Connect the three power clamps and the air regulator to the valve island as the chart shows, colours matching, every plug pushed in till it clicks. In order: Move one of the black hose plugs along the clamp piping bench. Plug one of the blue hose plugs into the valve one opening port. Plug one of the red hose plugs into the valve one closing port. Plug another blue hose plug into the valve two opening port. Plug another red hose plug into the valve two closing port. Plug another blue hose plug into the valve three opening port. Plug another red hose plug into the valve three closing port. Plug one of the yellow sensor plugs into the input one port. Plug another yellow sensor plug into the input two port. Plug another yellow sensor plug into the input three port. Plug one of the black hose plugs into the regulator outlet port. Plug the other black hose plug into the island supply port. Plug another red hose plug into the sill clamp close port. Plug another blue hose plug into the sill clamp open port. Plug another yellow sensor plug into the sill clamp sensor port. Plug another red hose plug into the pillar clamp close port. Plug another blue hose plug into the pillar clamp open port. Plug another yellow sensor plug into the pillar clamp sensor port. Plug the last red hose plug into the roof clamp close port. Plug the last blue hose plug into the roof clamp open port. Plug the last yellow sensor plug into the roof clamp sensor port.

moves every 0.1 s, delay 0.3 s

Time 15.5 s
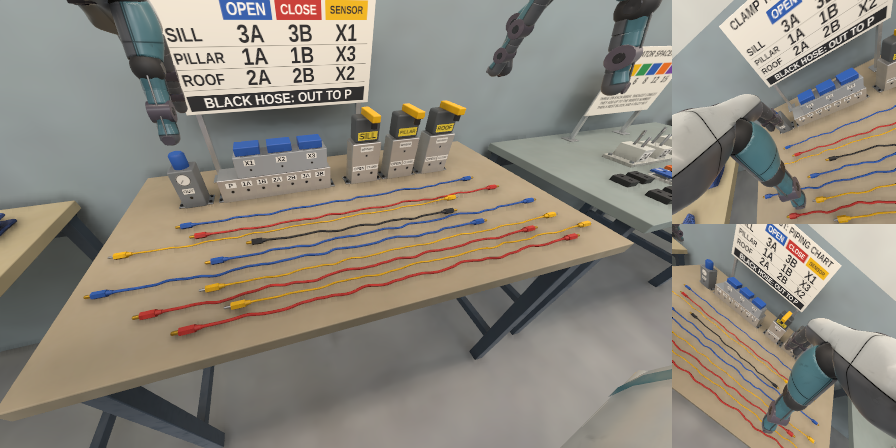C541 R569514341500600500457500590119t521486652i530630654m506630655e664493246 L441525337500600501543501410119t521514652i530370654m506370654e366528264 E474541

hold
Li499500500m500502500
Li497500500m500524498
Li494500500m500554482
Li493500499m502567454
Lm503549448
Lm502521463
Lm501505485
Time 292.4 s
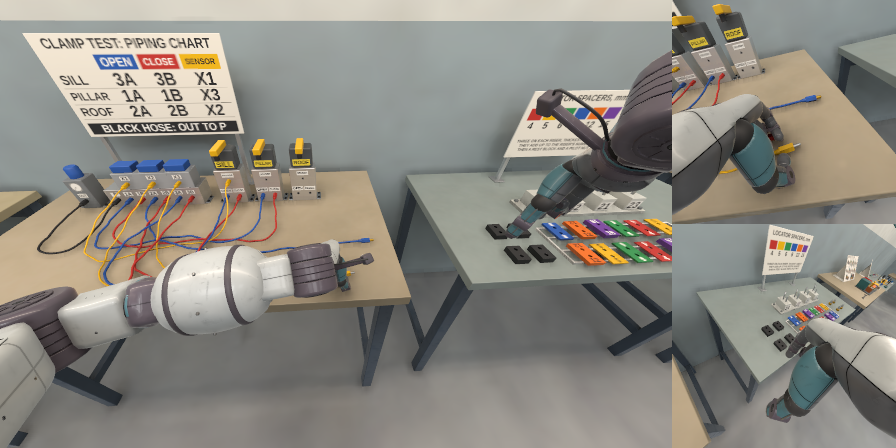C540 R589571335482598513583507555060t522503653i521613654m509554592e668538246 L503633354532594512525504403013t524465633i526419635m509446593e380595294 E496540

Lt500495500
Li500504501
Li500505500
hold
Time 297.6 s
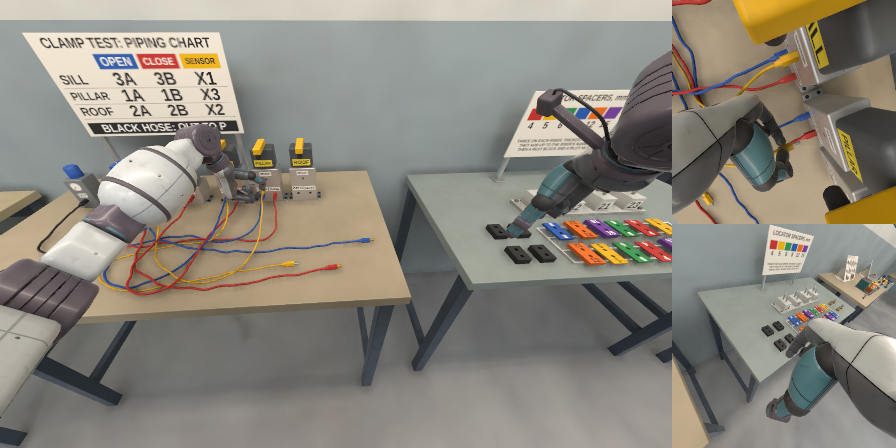C540 R589570335482598513583507555060t522503653i521613654m509554592e668538246 L436611424581551529552415505000t524457633i527429635m509444579e381585300 E496540

L500496506
L499493512499501501500
L499494514
L499499513
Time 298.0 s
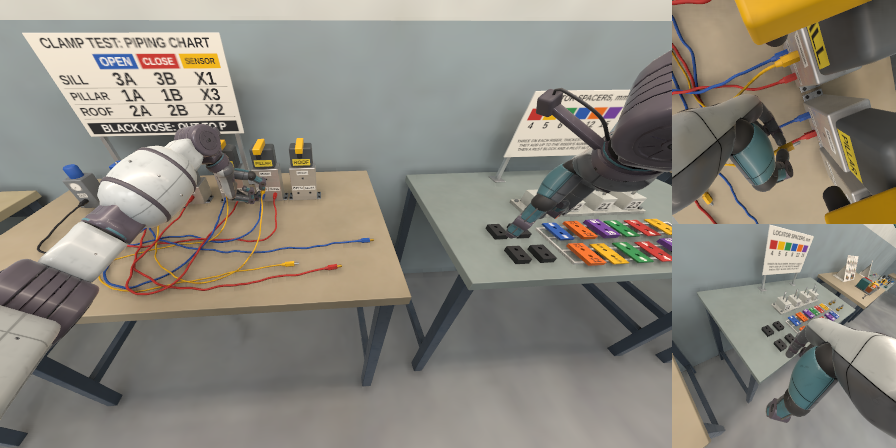C540 R589570335482598513583507555060t522503653i521613654m509554592e668538246 L436611424581551530552415505000t524457633i527429635m509444581e381585300 E496540

L499500513
L499499513
L499500511500499500500
L499500510
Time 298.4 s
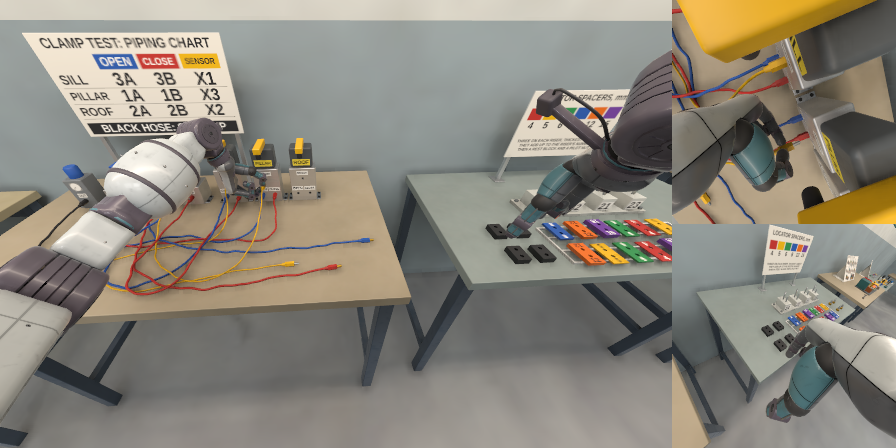C540 R589570335482598513583507555060t522503653i521613654m509554592e668538246 L435609429581552528552415505000t524457633i527429635m509444581e385581304 E496540

L500500510
L500500509
L499500506
hold
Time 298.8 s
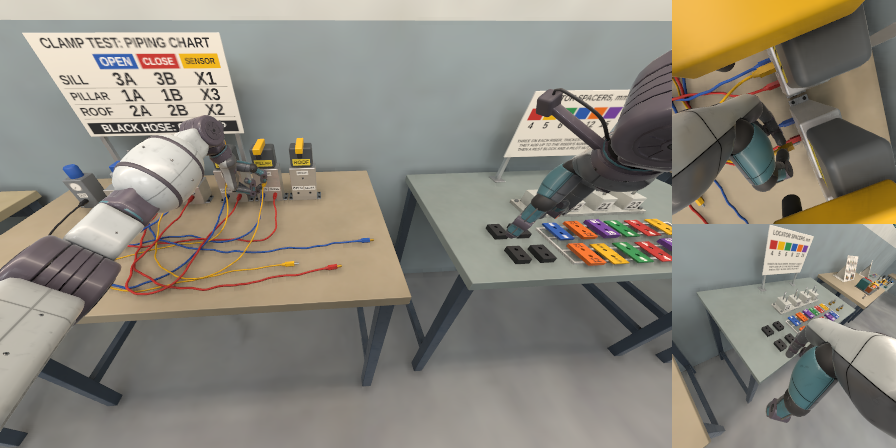C540 R589570335483598513583507555060t522503653i521613654m509554592e668538246 L435609434581551529552415506000t524457633i527429635m509444581e389579308 E496540

Lt502496498i501505497m500500499
Lt502495498i501506497
Lt502494498i501507496m500500498
Lt502493498
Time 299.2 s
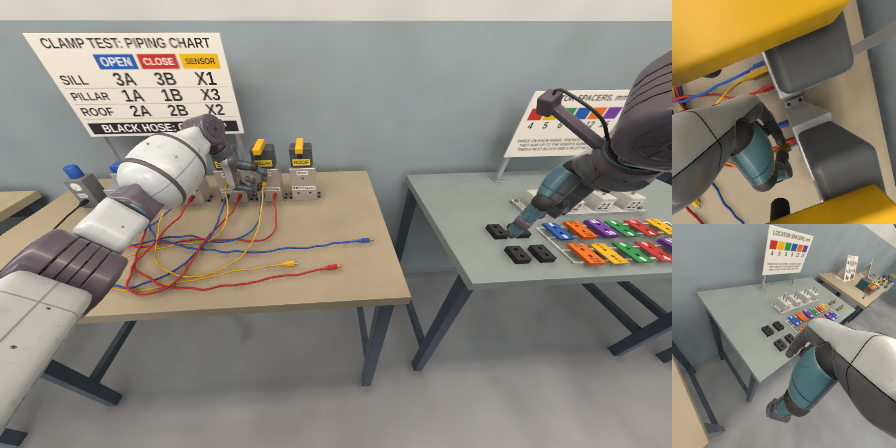C540 R589570335482598513583507555060t522503653i521613654m509554592e668538247 L435609437581551529552415506000t523457633i527429636m509444581e391578309 E496540

Lt502491497i501509495
L500499501t502490496i502510494
L499499500t502489495i502511494
L500499500
